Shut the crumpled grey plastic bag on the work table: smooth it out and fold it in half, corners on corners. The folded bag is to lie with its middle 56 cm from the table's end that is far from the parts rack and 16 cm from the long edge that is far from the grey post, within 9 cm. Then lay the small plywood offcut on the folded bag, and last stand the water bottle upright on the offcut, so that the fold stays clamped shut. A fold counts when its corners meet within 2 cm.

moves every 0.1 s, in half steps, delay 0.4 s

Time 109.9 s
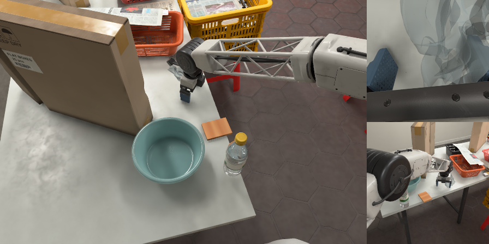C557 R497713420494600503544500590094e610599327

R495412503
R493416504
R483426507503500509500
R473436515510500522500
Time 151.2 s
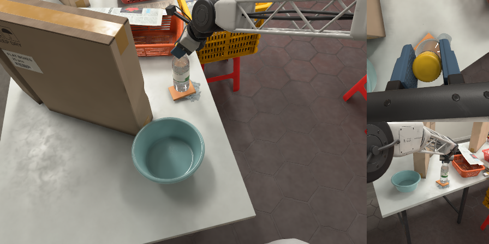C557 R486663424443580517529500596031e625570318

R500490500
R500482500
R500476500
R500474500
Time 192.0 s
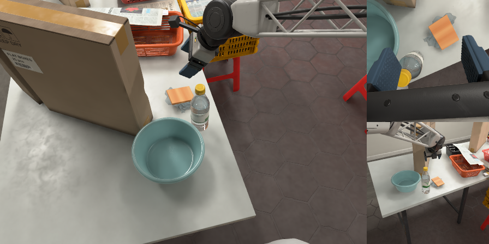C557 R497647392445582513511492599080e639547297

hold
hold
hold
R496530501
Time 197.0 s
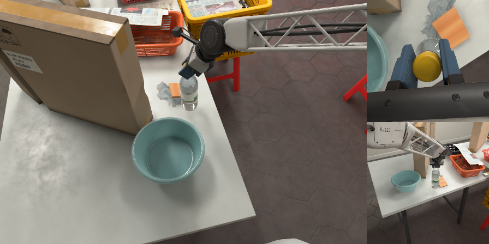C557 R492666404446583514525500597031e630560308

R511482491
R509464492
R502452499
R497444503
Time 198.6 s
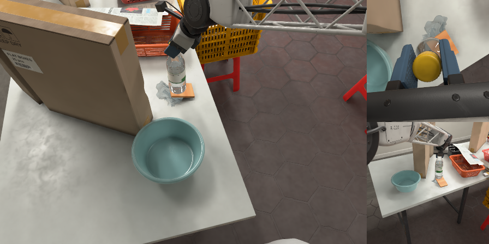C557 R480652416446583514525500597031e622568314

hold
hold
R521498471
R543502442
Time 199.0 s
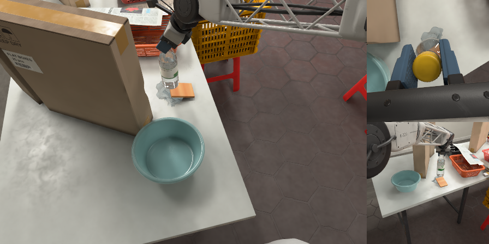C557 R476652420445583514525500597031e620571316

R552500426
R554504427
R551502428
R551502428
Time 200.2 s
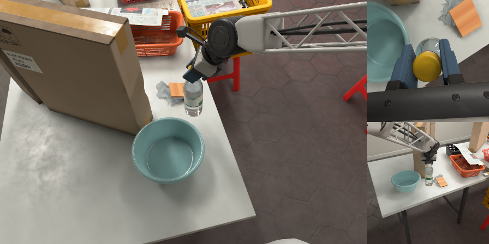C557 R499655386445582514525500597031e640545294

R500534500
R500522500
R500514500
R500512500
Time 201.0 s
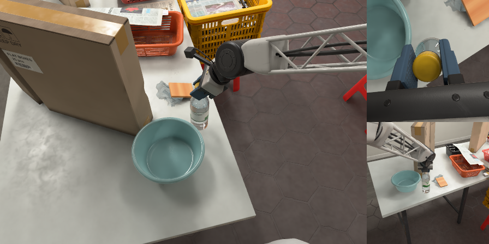C557 R502667382445583514525500597031e639549294

R500502500500500500540
R500502500500500500540
R500500500500500500540
R500500500500500500533
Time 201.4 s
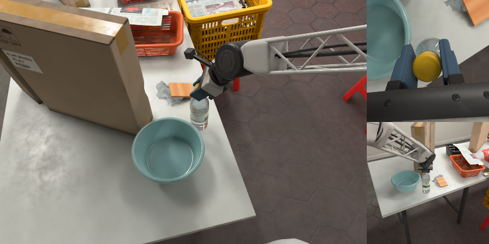C557 R502667382445583514525500597031e639549294

hold
hold
hold
hold
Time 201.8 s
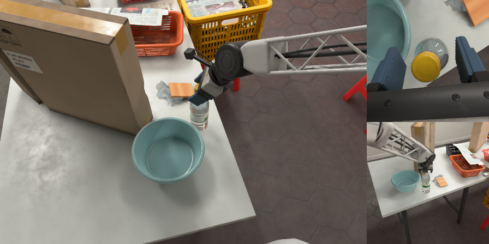C557 R502668382445583514525500597071e639549294

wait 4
R500494500
R500466500
R500436500
R498426506
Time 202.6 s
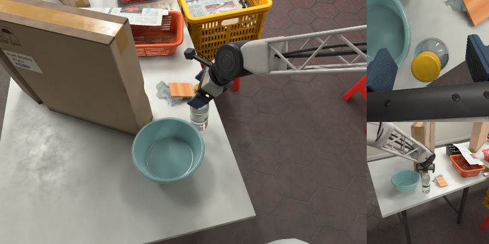C557 R502668382445583514525500597094e639549294

R493438515
R483462535500490500500
R472482556500480500500
R466504575499474502500
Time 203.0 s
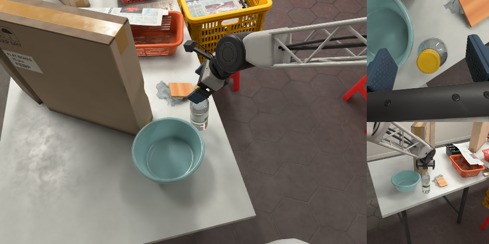C557 R502657383445583514525500597094e641545292

R460510582499472502500
R459522579499472502500
R461530574501474502500
R462542562501478502500
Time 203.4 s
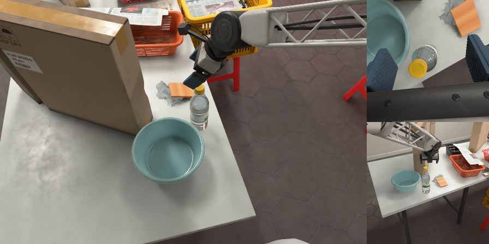C557 R497652393444583507513500599094e638550300

R463550552499482502500
R467562540499486502500
R467572532499486502500
R467576527501486502500
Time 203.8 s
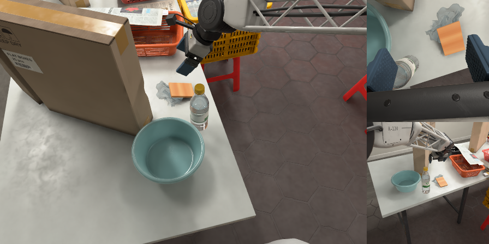C557 R488659410443582496493500600094e628565313

R470574524501488502500
R481546515
R492516506499498502500
hold
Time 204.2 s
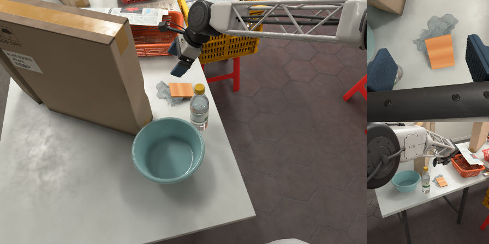C557 R482673416443582490484500599094e620580323

hold
hold
R508522500497500510494
R518548501496500520500
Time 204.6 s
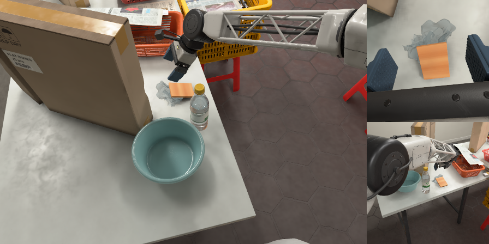C557 R479679418442581488480500598094e618586326

R524564503495500524500
R522560503495500524500
R520560502494500521500
R516552503495500517500
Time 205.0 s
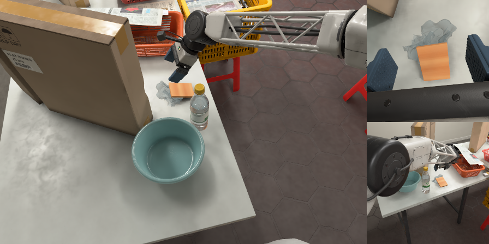C557 R481683418437577487480500598089e619587326

R510544501496500511500
R504538501
R502534501
R502534501
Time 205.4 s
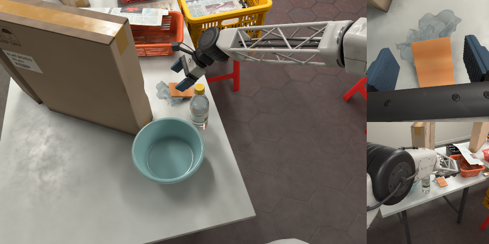C557 R485695419427566484480501598088e622592329

R500534500
R500532500
R500522500
hold
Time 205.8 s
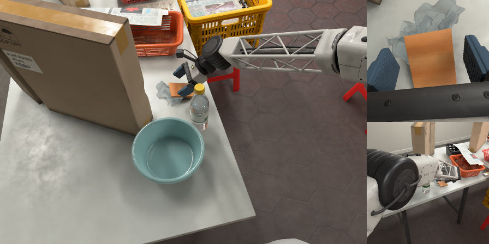C557 R485703419425564484480501598088e621596331

hold
hold
hold
hold
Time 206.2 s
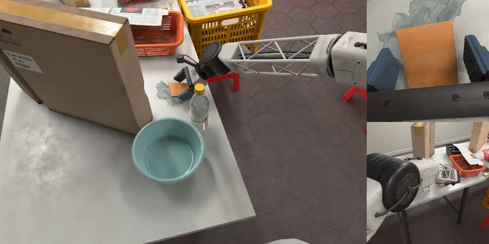C557 R485707419425564484480501598088e620599331

R500500500500500500460
R500500500500500500460
R500500500500500500460
hold
R500500500500500500460
R500500500500500500490
R500500500500500500490
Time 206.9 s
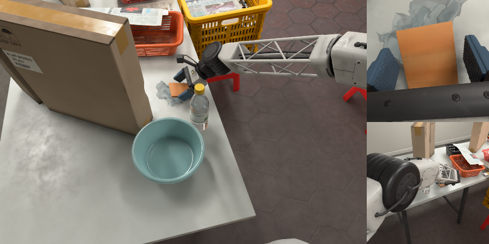C557 R485707419425564484480501598075e620599331

R500500500500500500490
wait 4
R501484498503498497500
R501468498505494491500
R496462499504492489500
R492474498502492486500
R485482495505492485500
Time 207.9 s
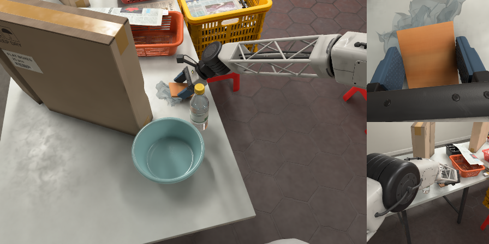C557 R485707419425565484480501598069e620598331

R478486491507490483500
R470496489505490483500
R466502488506490481500
R466502489506490481500
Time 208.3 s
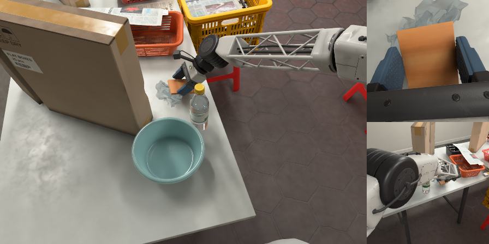C557 R484701418432571482475500597069e619595330

R467504490505490483500
R479502494503494490500
R492500498
hold
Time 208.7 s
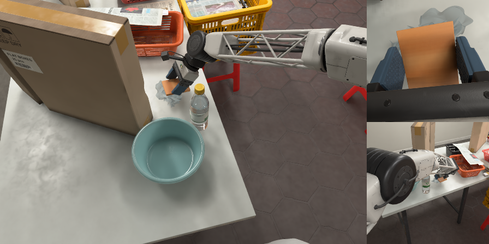C557 R478700416443580481468500595069e613598330

hold
hold
R496510499501498498500
R495522496501498496500
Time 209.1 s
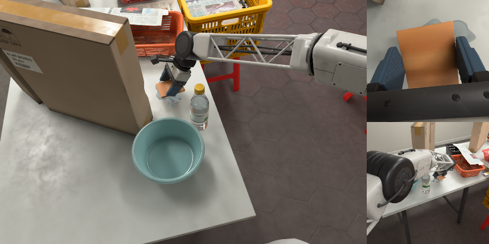C557 R474700415449584480464500593069e610601329

R495526496
R496518499
R498518499
R498518499
R500518500
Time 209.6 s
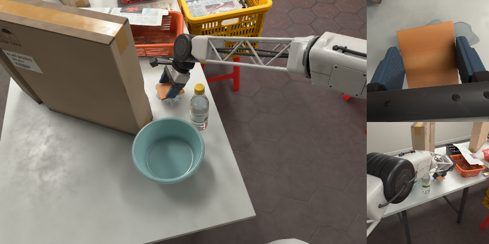C557 R474704414451585480464500593069e609603330

R500518500
R500518500
R500518500
R500514500
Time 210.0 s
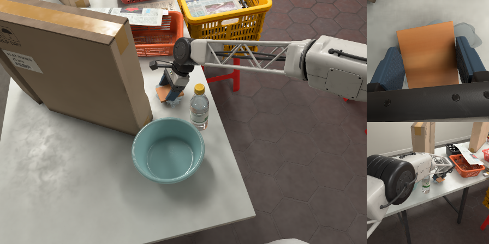C557 R473707414451585480464500593069e608605330

hold
hold
hold
hold
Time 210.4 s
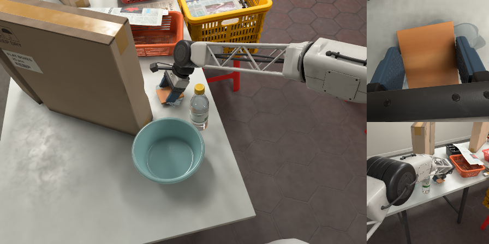C557 R473710414450585480464500593069e608606330

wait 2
R500502500
R500498500
R500494500
R500492500
R500490500
R500490500500500500525
hold
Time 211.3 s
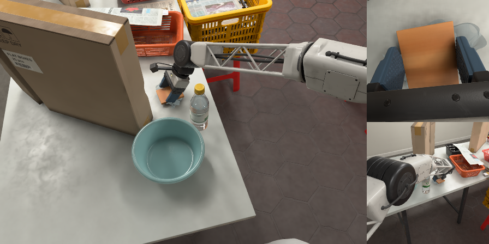C557 R473709414450585480464500593069e608606330

R500498500
hold
hold
hold
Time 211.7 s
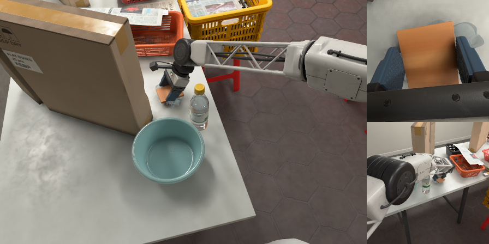C557 R473707414450585480464500593069e608605330

hold
R500498500
hold
hold
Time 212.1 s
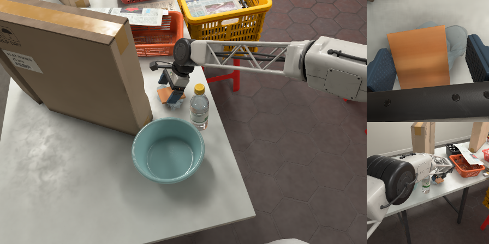C557 R473707414451585480464500593094e608605330

R500494500
R500468500
R500436500500502500500
R498414499499506502500
R498408499498510506500
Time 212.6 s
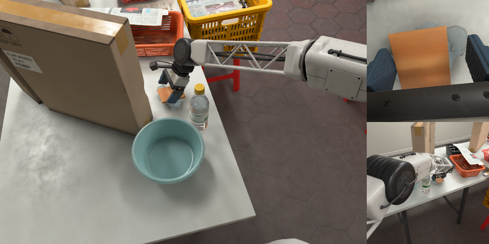C557 R473707414451585480464500593094e608605330

R499406502498514506500e522452482
R499414502498514506500e522458482
R500444500
R500478500
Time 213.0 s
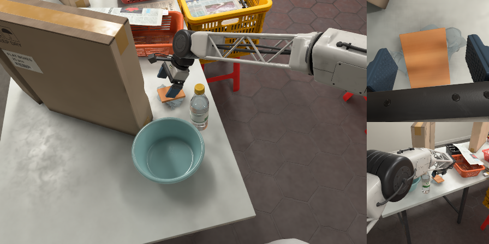C557 R473693414449584482466500594094e611596328

hold
hold
R510456488502510499500
R522414475507520498495
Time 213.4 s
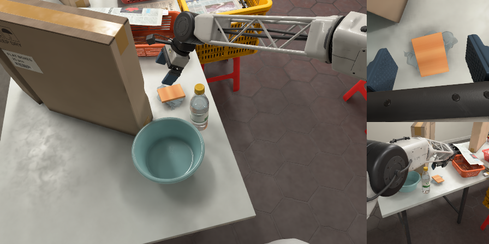C557 R473678415445582485473500596094e614590325

R532388464509524499500
R543408457507526498492
R547414448509528499500e553380430
R556422440511530499500e556376425
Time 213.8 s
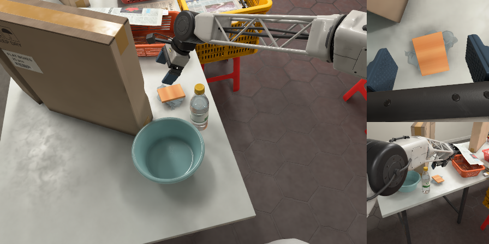C557 R474673413445582488478499598094e617582321

R566446428504530499497e561390425
R570462421498530501494
R572486415489530503500
R569504419484528504500
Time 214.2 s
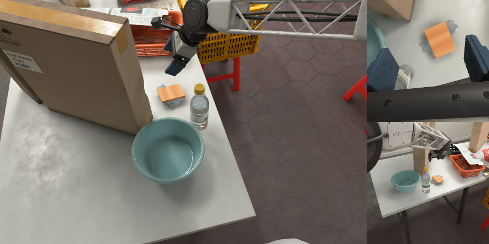C557 R483653403444583505498493600086e628557307

R543508448489518501500
R517506480
R501502498498500499500
hold
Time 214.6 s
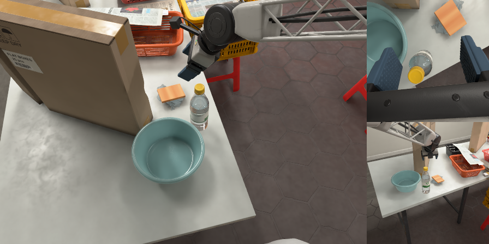C557 R498647387445582514520496598080e642541292

hold
hold
hold
R498530499
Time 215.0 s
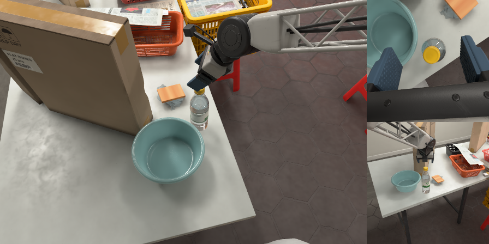C557 R502648382445582514525500597080e643539291

R498560499
R498572499
R499560502
R500558500
R500552500
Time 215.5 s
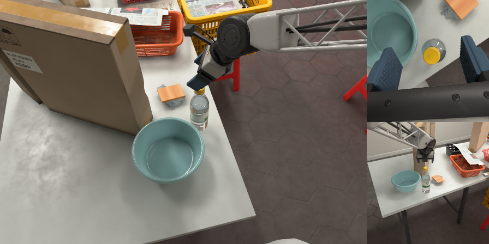C557 R502652382445582514525500597080e641542292

R500532500
hold
hold
hold
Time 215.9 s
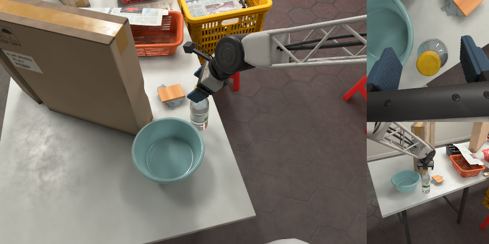C557 R502665382445582514525500597080e638546295

R500502500500500500460
R500502500500500500460
R500500500500500500460
hold
hold
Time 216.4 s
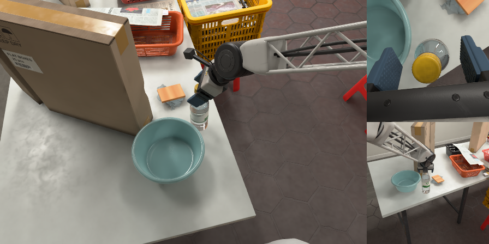C557 R502668382445582514525500597080e637547295

R500500500500500500460
R500500500500500500460
R500500500500500500460
hold
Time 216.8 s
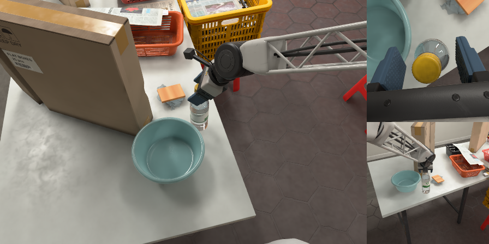C557 R502668382445582514525500597054e637547295

hold
hold
hold
R500472500
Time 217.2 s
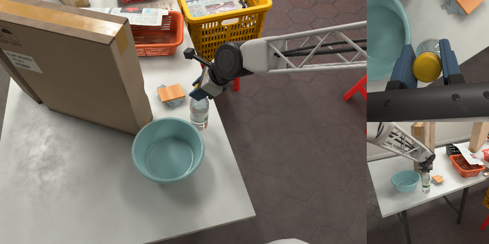C557 R502667382445582514525500597031e637546295

R498444501
R493426508
R486438517
R475456532
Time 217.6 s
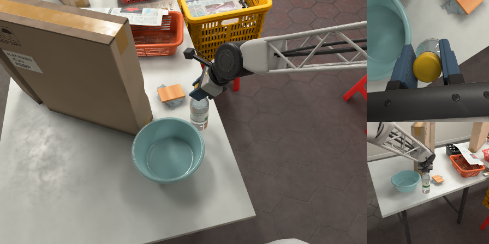C557 R502666382445583514525500597031e638546295

R465476546
R457488558
R453492563
R450498566
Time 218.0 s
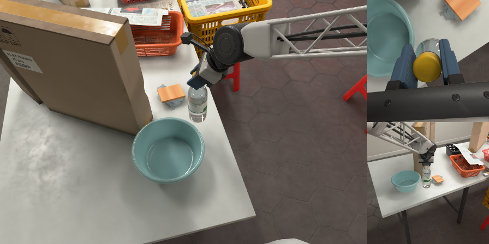C557 R499654386445583514525500597031e639544295

R450498566
R450498566
R452498563
R459506552
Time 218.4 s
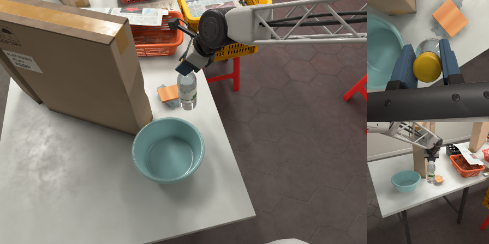C557 R489652399445583514525500597031e631552303

R469510541
R485508523
R496502507
hold
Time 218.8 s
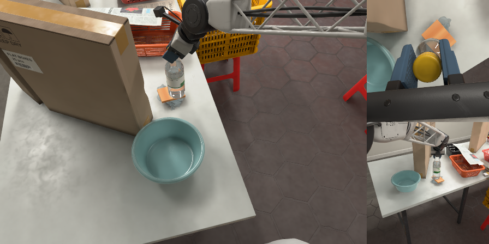C557 R479653412445583514525500597031e623564312

hold
hold
R499510502
R498524501
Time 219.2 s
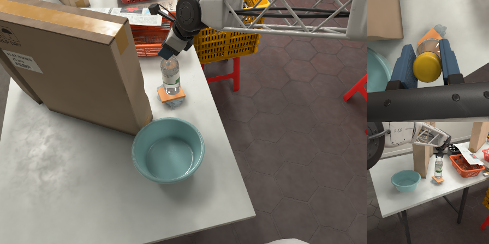C557 R477654414445582514525500597031e621567314

R498526499
R500516500
R502514501
R502516501
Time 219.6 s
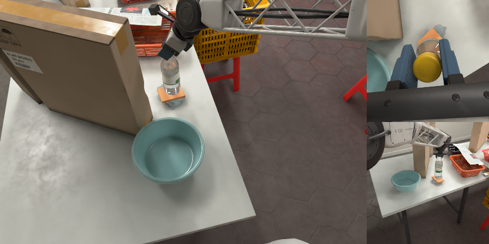C557 R477657415445582514525500597031e620568314

R500514500
R500514500
R501516498
R501516498
